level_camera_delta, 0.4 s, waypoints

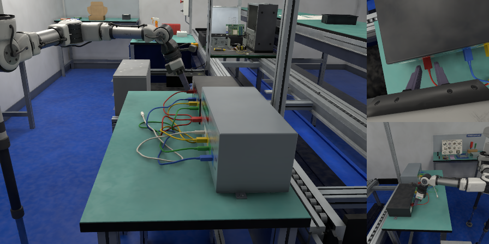R 19 356 1284, 41 91 2, 5 0 -100, 32. Base. Camera 428, 1 37 93, 100 -2 0

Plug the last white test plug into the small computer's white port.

R470479477500474501491 B500500500
